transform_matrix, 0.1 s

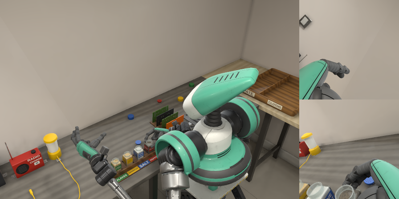R 387 67 84, 0 84 -54, 99 6 9, 36, tips 18 18 124, 24 67 125, 6 71 126, -10 43 56, -22 42 50. L 335 424 392, 76 -65 2, -64 -75 -18, 96, tips 15 12 123, 23 -106 124, 6 -106 125, -10 -40 66, -21 -39 60. Base. Camera -494 749 1130, 66 -51 -56, -62 -79 0
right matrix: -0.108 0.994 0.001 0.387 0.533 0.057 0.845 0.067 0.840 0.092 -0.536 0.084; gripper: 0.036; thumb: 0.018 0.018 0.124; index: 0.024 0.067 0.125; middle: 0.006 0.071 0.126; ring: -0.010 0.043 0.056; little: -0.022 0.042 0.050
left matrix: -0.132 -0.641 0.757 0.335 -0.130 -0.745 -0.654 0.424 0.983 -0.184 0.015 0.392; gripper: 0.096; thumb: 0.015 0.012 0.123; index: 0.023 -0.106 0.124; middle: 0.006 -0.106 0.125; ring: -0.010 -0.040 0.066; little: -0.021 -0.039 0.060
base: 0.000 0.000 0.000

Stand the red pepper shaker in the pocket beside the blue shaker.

right matrix: -0.113 0.994 -0.005 0.387 0.532 0.065 0.844 0.067 0.839 0.092 -0.536 0.084; gripper: 0.039; thumb: 0.018 0.015 0.124; index: 0.024 0.069 0.125; middle: 0.006 0.072 0.126
left matrix: -0.132 -0.641 0.757 0.334 -0.130 -0.745 -0.654 0.424 0.983 -0.184 0.015 0.392; middle: 0.005 -0.106 0.125
